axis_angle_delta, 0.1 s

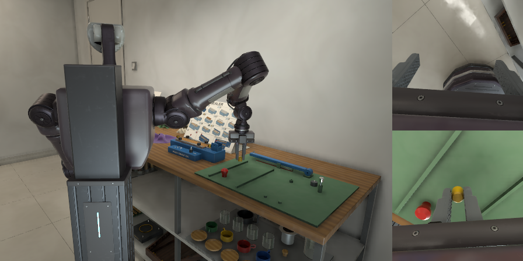R 256 -517 841, 0 -1 -100, -7 -100 1, 17. L 555 188 646, 0 0 -100, 0 -100 0, 110. Base. Camera -868 -238 1237, 97 -6 -23, -6 -100 2

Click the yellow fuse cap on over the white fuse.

right position: -0.1 -0.1 0.0; rotation: 0.74 -0.53 -0.42 0.2; gripper: 0.0
left position: 0.0 -0.1 0.1; rotation: 0.68 -0.70 -0.21 0.2
base: 2.4 2.9 -0.1
